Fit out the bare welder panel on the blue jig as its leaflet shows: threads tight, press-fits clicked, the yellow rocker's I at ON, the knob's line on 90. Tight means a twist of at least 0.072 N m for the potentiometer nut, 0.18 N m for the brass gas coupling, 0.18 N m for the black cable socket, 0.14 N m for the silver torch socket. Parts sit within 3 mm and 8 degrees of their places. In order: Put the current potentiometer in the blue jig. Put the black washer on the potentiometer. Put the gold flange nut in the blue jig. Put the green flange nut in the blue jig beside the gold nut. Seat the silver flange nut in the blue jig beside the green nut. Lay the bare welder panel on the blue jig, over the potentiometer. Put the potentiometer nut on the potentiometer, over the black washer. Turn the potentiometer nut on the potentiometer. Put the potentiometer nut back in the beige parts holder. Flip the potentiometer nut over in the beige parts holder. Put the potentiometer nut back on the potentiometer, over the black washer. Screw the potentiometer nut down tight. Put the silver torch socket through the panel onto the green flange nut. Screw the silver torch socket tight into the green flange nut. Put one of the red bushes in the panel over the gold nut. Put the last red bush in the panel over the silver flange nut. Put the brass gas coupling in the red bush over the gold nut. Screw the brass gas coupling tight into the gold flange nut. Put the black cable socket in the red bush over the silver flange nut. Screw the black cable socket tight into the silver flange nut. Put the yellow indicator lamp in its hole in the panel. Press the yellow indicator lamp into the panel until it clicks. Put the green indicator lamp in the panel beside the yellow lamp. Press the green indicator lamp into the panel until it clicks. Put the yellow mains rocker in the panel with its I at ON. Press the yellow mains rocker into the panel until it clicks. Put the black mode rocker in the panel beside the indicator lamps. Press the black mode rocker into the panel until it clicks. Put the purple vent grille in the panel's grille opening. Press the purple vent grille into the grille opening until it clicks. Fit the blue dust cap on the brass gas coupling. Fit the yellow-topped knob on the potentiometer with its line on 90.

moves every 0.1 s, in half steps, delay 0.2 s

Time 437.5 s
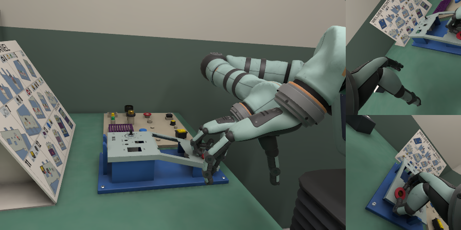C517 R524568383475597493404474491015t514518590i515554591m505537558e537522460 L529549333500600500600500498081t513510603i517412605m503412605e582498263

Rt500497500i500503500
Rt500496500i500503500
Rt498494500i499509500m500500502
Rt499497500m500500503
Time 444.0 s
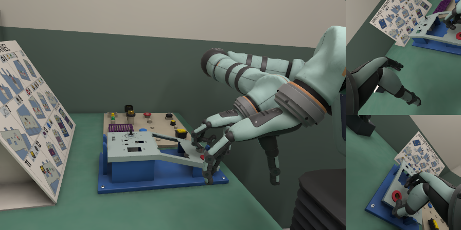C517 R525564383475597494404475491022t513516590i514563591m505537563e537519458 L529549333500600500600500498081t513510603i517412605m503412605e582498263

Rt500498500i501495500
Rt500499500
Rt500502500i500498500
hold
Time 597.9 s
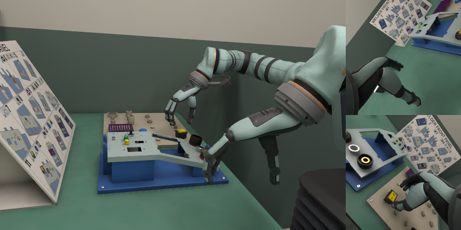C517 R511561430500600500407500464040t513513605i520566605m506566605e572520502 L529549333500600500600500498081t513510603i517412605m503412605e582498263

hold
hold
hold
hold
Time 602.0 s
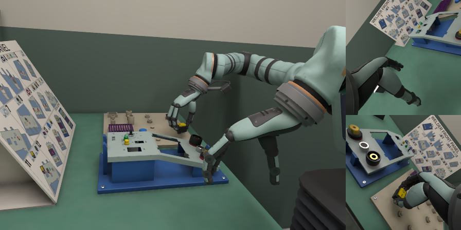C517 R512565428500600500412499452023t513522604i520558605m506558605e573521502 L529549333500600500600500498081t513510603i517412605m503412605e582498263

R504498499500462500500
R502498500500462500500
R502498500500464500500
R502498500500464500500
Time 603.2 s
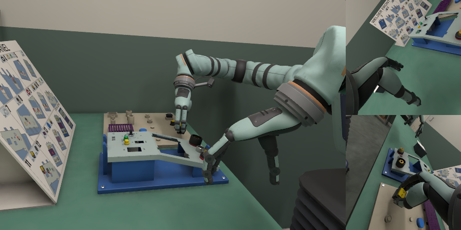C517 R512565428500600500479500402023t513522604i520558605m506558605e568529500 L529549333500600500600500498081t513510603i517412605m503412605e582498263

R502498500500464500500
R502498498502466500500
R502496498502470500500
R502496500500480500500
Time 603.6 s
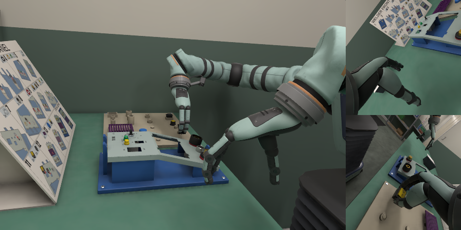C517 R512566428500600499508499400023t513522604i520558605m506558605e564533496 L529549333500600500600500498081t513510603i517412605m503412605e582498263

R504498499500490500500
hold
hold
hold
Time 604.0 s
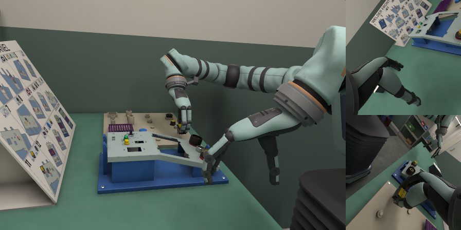C517 R512566428500600499524499403023t513522604i520558605m506558605e561534494 L529549333500600500600500498081t513510603i517412605m503412605e582498263

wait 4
R502498500
R502504502500500502500
R502508502
R502508500498500502500
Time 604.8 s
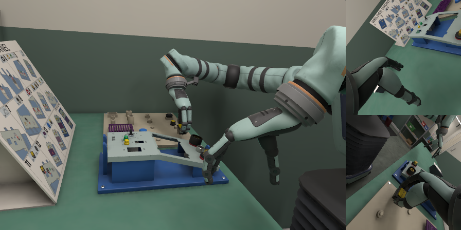C517 R512566428500600500524500403023t513522604i520558605m506558605e561534494 L529549333500600500600500498081t513510603i517412605m503412605e582498263

R502506500
R502508500
R502506500
R502504500
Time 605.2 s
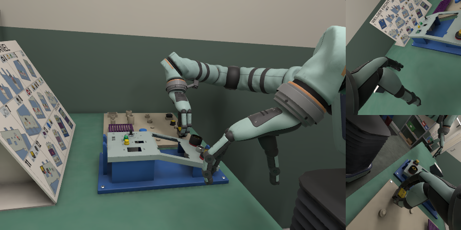C517 R512568428499600499524499403023t513522604i520558605m506558605e562535494 L529549333500600500600500498081t513510603i517412605m503412605e582498263

hold
hold
Rt502515496i499493498m499492498
Rt501506498i500497499m500497499
Rt500499500i500501500m500501500
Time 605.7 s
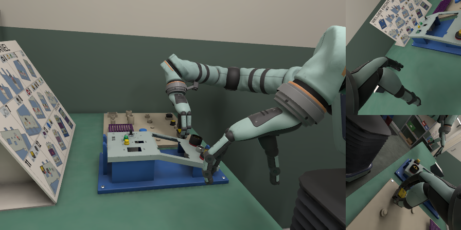C517 R512570428499600499524499403023t513522604i520558605m506558605e562536494 L529549333500600500600500498081t513510603i517412605m503412605e582498263

Rt500499500i500501500
Rt500499500i500502500m500502500
Rt500498500i500502500m500502500
Rt500495500i500504500m500505500
Rt500493500i500506500m500506500
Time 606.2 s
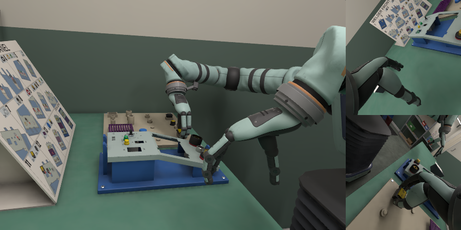C517 R512570428499600499524499403027t513520605i520559605m506559605e562536494 L529549333500600500600500498081t513510603i517412605m503412605e582498263

Ri500504500
hold
Rt500499500
R502492500
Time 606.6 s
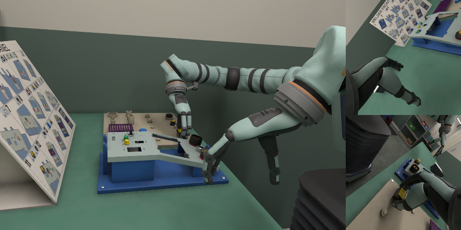C517 R512570428499600499524499403038t513514605i520565605m506565605e562536494 L529549333500600500600500498081t513510603i517412605m503412605e582498263

R504486499
R504480499
R502478500
R502482500500512500500
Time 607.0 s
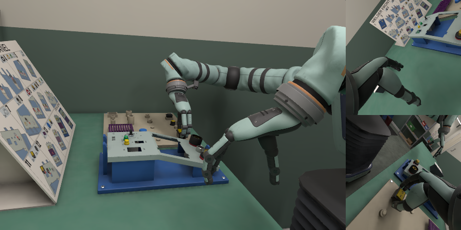C517 R512568428499600499524499403040t513513604i520565605m506566605e562535494 L529549333500600500600500498081t513510603i517412605m503412605e582498263

R502488500500528500500
R502492500500536500500
R502494502500538500500
R502494500500538500500
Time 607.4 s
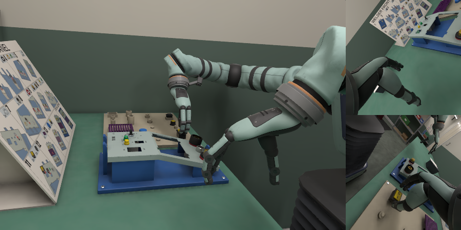C517 R512565428499600499510499401040t513513604i520565605m506566605e563533496 L529549333500600500600500498081t513510603i517412605m503412605e582498263

R502492500500538500500
R502492500498536500500
R502494500498536500500
R502494502500536500500
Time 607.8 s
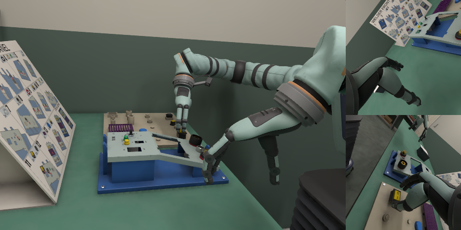C517 R512565428499600500481500402040t513513604i520565605m506566605e568530499 L529549333500600500600500498081t513510603i517412605m503412605e582498263

R502492502500538500500
R502492500500538500500
R502494500500536500500
R502494502498536500500
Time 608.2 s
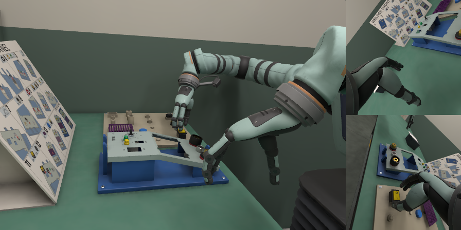C517 R512564429499600500454500411040t513513604i520565605m506566605e572525502 L529549333500600500600500498081t513510603i517412605m503412605e582498263

R502492502498536500500
R502492502500536500500
R502494500500538500500
R502494500500538500500
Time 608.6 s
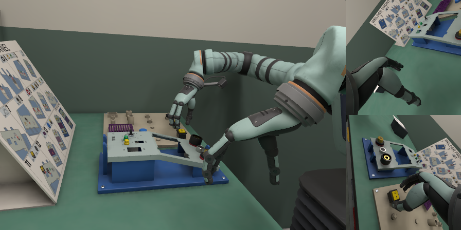C517 R512563429499600500431499427040t513513604i520565605m506566605e575521503 L529549333500600500600500498081t513510603i517412605m503412605e582498263

R502492502500538500500
R502494502500538500500
R502494502500536500500
R502494502500534500500
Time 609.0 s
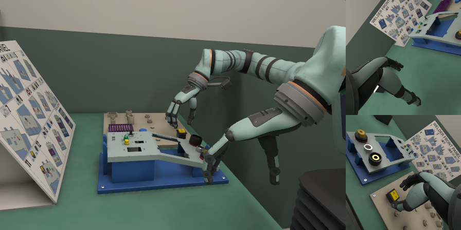C517 R512562429499600500413499451040t513513604i520565605m506566605e575519503 L529549333500600500600500498081t513510603i517412605m503412605e582498263

R502492500500532500500
R502494500500524500500
R502496500500512500500
R502496500500504500500
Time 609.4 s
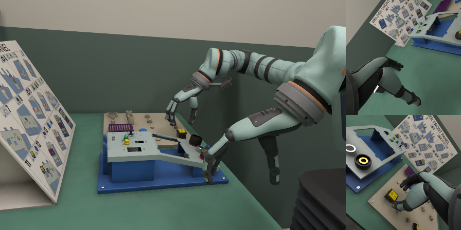C517 R512561430500600500404499474040t513513604i520565605m506566605e572520502 L529549333500600500600500498081t513510603i517412605m503412605e582498263

hold
hold
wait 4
R503512493
R502524489500498498500
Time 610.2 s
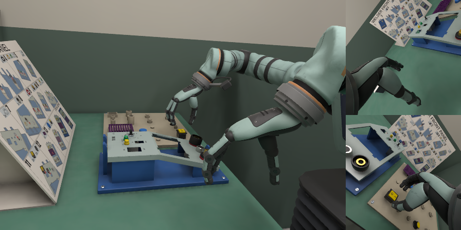C517 R512562430500600500403500477040t513513604i520565605m506566605e571520501 L529549333500600500600500498081t513510603i517412605m503412605e582498263

R502526491
R504522497
R504514499
R502508500
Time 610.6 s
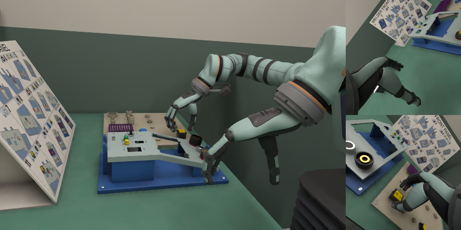C517 R512567428501600500403501476040t513513604i520565605m506566605e570523500 L529549333500600500600500498081t513510603i517412605m503412605e582498263

hold
hold
R502498500
hold
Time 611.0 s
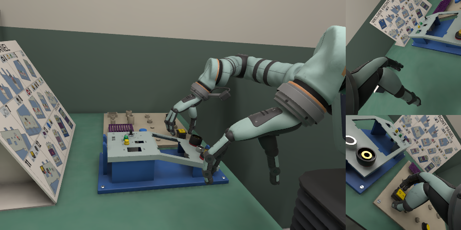C517 R512569428501600500403501476040t513513604i520565605m506566605e570524500 L529549333500600500600500498081t513510603i517412605m503412605e582498263

Rt500503500i500498500m500497500
Rt500509500i500492500m500492500
Rt500512500i500489500m500488500
R502496500t500512500i500489500m500488500
Rt500502500i500499500m500498500
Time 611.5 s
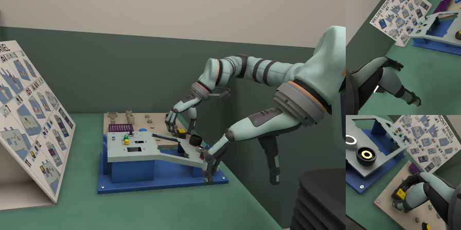C517 R512569428501600500403501476035t513516605i520563605m506563605e570524501 L529549333500600500600500498081t513510603i517412605m503412605e582498263

Rt501508497i499498499m499498498
Rt501515495i499495498m499495497
Rt502517494i499492498m499493497
R502496500t501515495i499491498m500491497
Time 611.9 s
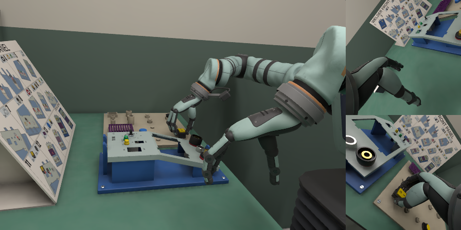C517 R512569428501600500403501476020t513524604i520556605m505556605e570524501 L529549333500600500600500498081t513510603i517412605m503412605e582498263

R502490500i499490498
R502484500
R502480500
R502476498500498500500
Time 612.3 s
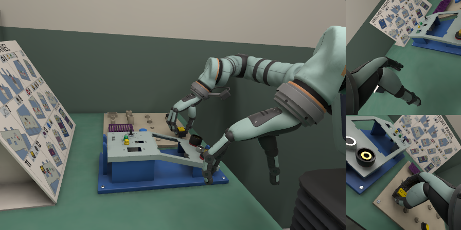C517 R512568428501600500403501476017t513525604i520555605m506555605e570524500 L529549333500600500600500498081t513510603i517412605m503412605e582498263

R494474483500486502500
R485474466500472502500
R481474459500466500500
R481474459500464500500
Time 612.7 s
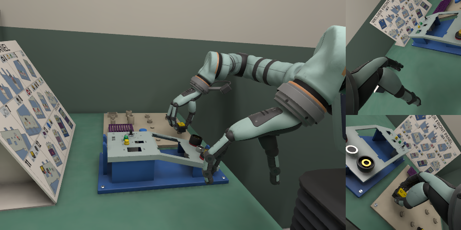C517 R511564427500600500404500472017t513525604i520555605m506555605e569523500 L529549333500600500600500498081t513510603i517412605m503412605e582498263

R482472461500464500500
R484472460500466500500
R483474458498466502500
R481476459498464502500
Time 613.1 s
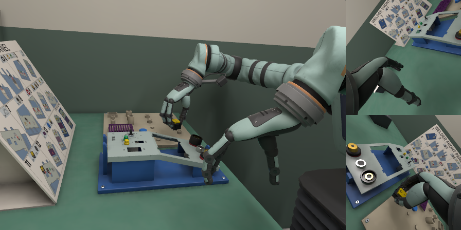C517 R506558417501600500417501444017t513525604i520555605m506555605e562526495 L529549333500600500600500498081t513510603i517412605m503412605e582498263

R481476459500464500500
R483478458500466500500
R483480458498466500500
R481482457498466502500
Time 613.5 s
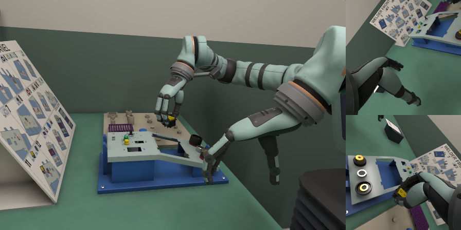C517 R502553408501600500435501424017t513525604i520555605m506555605e554528487 L529549333500600500600500498081t513510603i517412605m503412605e582498263

R481488457500466502500
R479494457500466500500
R479496455500466500500
R481496455500466502500
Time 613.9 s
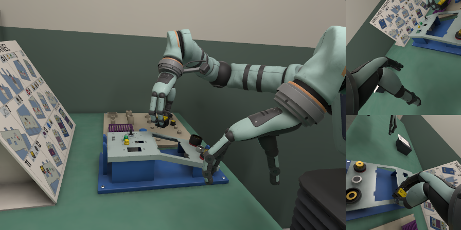C517 R497551398501600500458500409017t513525604i520555605m506555605e546530477 L529549333500600500600500498081t513510603i517412605m503412605e582498263

R481496455500466502500
R481496455498466502500
R481496455498466502500
R481498457500466502500
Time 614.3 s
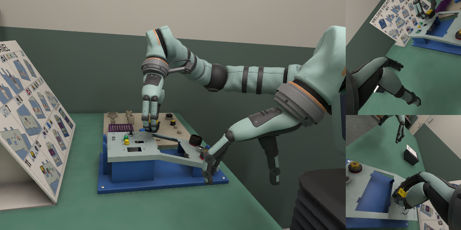C517 R492551389501600500480500402017t513525604i520555605m506555605e539532464 L529549333500600500600500498081t513510603i517412605m503412605e582498263

R481500457500466500500
R481500457500466500500
R487500466500472502500
R491498477500480502500
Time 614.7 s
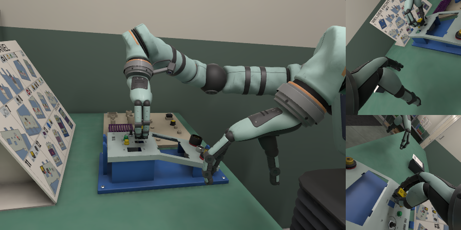C517 R487551378501600500510500401017t513525604i520555605m506555605e535530448 L529549333500600500600500498081t513510603i517412605m503412605e582498263

R495496487500488502500
R501498494
R502498500
hold
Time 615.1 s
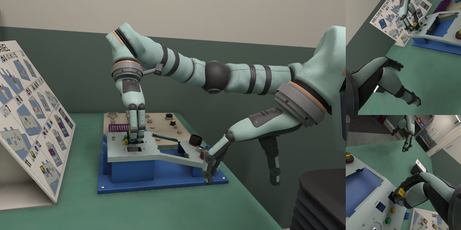C517 R484552373501600500524500403017t513525604i520555605m506555605e534527435 L529549333500600500600500498081t513510603i517412605m503412605e582498263

hold
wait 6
R505496503
hold
hold
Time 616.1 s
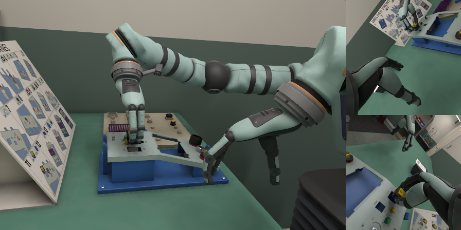C517 R484552373500600500524500403017t513525604i520555605m506555605e534527435 L529549333500600500600500498081t513510603i517412605m503412605e582498263

hold
R502500502498498500500
R505504503496496503500
R505506503495498503500
R503508504
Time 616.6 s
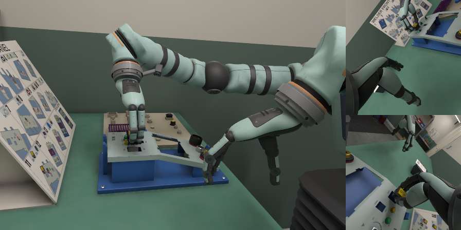C517 R484552373500600499525499403017t513525604i520555605m506555605e534527435 L529549333500600500600500498081t513510603i517412605m503412605e582498263

R503508504
R504508501
R504508501
R502508502500498500500
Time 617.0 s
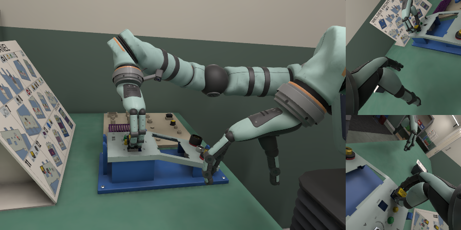C517 R485555373499600497525498403017t513525604i520555605m506555605e534530437 L529549333500600500600500498081t513510603i517412605m503412605e582498263

R502506502t500515496i499491497m499493498
hold
hold
hold
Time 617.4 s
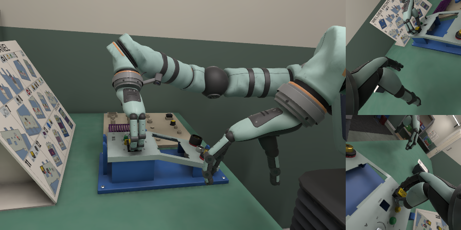C517 R485557373499600497526498403017t512525604i520555605m505555605e534531437 L529549333500600500600500498081t513510603i517412605m503412605e582498263

Rt501509497i499495498m500495498
Rt500502500i500499500m500499500
Rt500499500i500501500m500501500
Rt500499500i500501500m500502500
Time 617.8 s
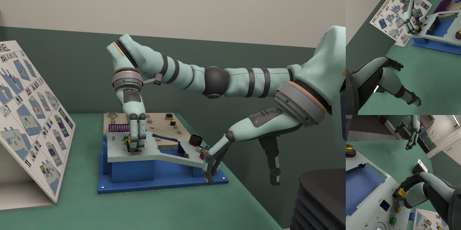C517 R485557373499600497526498403018t512525604i520555605m505555605e534531437 L529549333500600500600500498081t513510603i517412605m503412605e582498263

Rt500498500i500502500m500502500
Rt500498500i500502500m500502500
Rt500496500i500504500m500503500
Ri500503500
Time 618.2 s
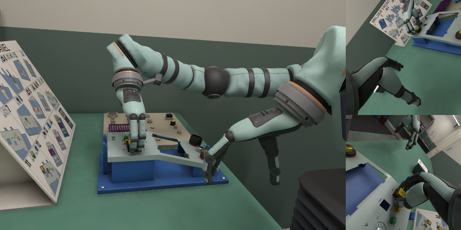C517 R485557373499600497526498403022t512523604i520557605m505558605e534531437 L529549333500600500600500498081t513510603i517412605m503412605e582498263

Rt500498500
hold
Rt501499500
R502492502
R502486502
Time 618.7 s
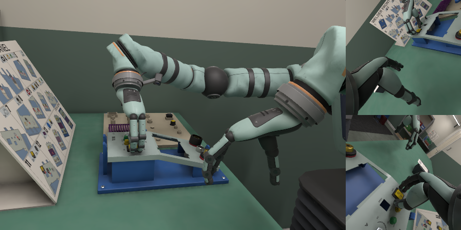C517 R485557373499600497526498403028t512519604i520560605m505560605e534531437 L529549333500600500600500498081t513510603i517412605m503412605e582498263

R504482501504500499500t500499500
R504482501506500499500
hold
hold
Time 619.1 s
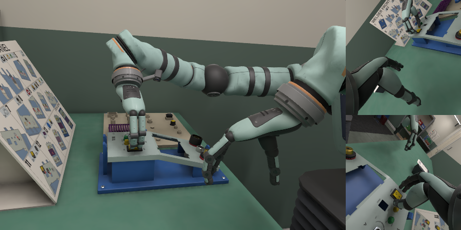C517 R484554373500600499526499403029t513519604i520560605m505560605e534530436 L529549333500600500600500498081t513510603i517412605m503412605e582498263

hold
Rt500504500i500496500m500495500
Rt500510500i500490500m500490500
Rt500512500i500488500m500489500
Rt501509498i499496499m500496498
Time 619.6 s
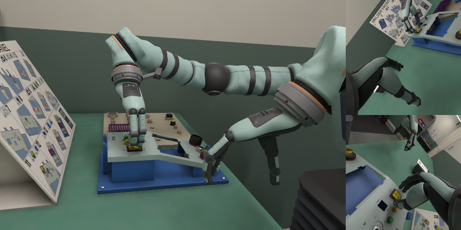C517 R484554373500600500526500403026t513520604i520559605m505558606e534529435 L529549333500600500600500498081t513510603i517412605m503412605e582498263

Rt500499500i499498500m500498500
Rt500502500i500498500m500498500
Rt501513495i499492497m499492497
Rt500499501i500499500m500499500
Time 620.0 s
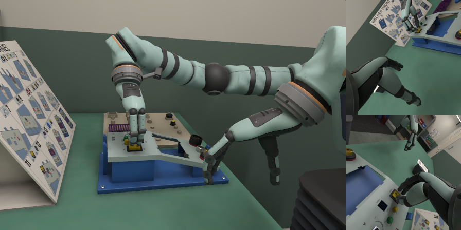C517 R484554373500600500526500403010t513528604i520551605m505551605e534529435 L529549333500600500600500498081t513510603i517412605m503412605e582498263

Rt500500501i500499500m500499500
Rt501512495i499494498m500494497
Rt500499500i500501500m500501500
Rt500497501i500502501m500502501
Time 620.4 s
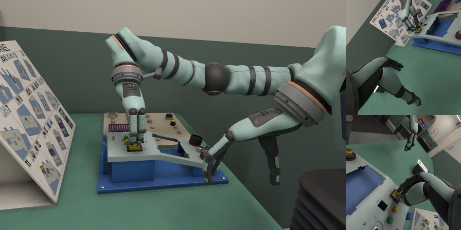C517 R484554373500600500526500403004t513531604i520548605m505547604e534529435 L529549333500600500600500498081t513510603i517412605m503412605e582498263

hold
R504502501
R504504501
R502506502
